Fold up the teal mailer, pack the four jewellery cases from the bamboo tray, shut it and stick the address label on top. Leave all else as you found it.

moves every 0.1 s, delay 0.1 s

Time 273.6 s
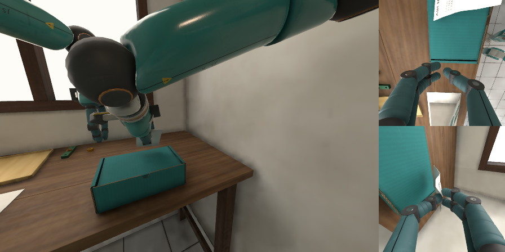C514 R470525344489551585478415548000t500492645i512507647m488506647e545468295 L432530341498600503543504410004t500511646i512490647m488490646e398460274 E496514

hold
hold
R500504502
R500509504
R501512504
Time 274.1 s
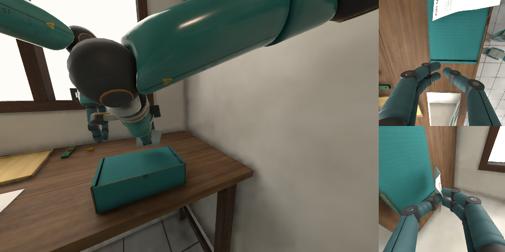C514 R470526344489551585478415548000t500492645i512507647m488506647e545469295 L432530341498600503543504410004t500511646i512490647m488490646e398460274 E496514

R501512504500499500500
R500513502
R500513500
R500512499
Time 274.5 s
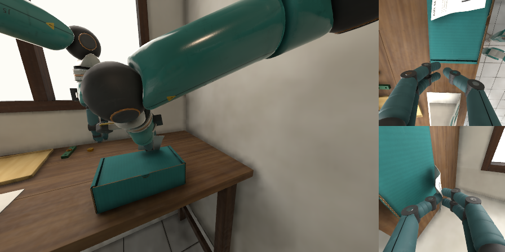C514 R470531346489551585477415548000t500492645i512507647m488506647e544472295 L432530341498600503543504410004t500511646i512490647m488490646e398460274 E496514

R501511498 L501501501
R502510496499500500500 L510505506
R503510495498500499500 L520510510
R504511493497500499500 L525513513
